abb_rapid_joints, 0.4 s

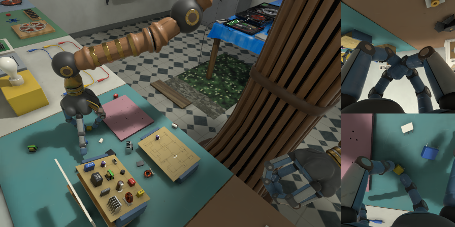R joints -5 33 23 46 -13 -79 9, 725 -310 24, -1 0 -100, 93 -37 -1, 23, tips 0 -24 177, 144 0 160, 0 19 176, -144 0 159. L joints -32 -49 22 122 29 -27 -60, 393 274 133, 72 -26 -64, -18 82 -54, 0, tips 0 -3 135, 8 6 153, -2 -6 153, -6 7 153. Torso joints 613. Base. Camera 765 309 652, -42 -57 -70, -84 54 6
T_ROB_R: MoveAbsJ [-4.5,33.4,23.3,46.3,-13.0,-79.2,9.1], vmax, fine, tool0;
T_ROB_R: g_MoveTo 23.5;
T_ROB_R: Set_thumb [0.0,-24.0,177.4];
T_ROB_R: Set_index [143.9,0.0,159.6];
T_ROB_R: Set_middle [0.0,19.0,176.3];
T_ROB_R: Set_ring [-143.9,0.0,159.2];
T_ROB_L: MoveAbsJ [-32.4,-48.9,22.5,121.8,29.4,-27.0,-60.5], vmax, fine, tool0;
T_ROB_L: g_MoveTo 0.0;
T_ROB_L: Set_thumb [0.0,-2.6,135.3];
T_ROB_L: Set_index [8.2,5.6,152.7];
T_ROB_L: Set_middle [-1.9,-5.5,153.4];
T_ROB_L: Set_ring [-6.0,7.3,153.1];
Set_torso [612.8];
Set_base [0.0,0.0,0.0];

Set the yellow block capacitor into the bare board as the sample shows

T_ROB_R: MoveAbsJ [-4.4,33.4,23.2,45.4,-13.0,-78.0,9.1], vmax, fine, tool0;
T_ROB_R: g_MoveTo 30.4;
T_ROB_R: Set_thumb [0.0,-25.4,178.5];
T_ROB_R: Set_index [146.8,0.0,156.6];
T_ROB_R: Set_middle [0.0,25.2,178.7];
T_ROB_R: Set_ring [-145.6,0.0,157.0];
T_ROB_L: Set_thumb [0.0,9.0,162.3];
T_ROB_L: Set_index [8.1,-1.6,28.4];
T_ROB_L: Set_middle [0.8,-9.7,26.6];
T_ROB_L: Set_ring [-10.9,-1.6,24.9];
Set_base [0.0,-0.1,0.0];
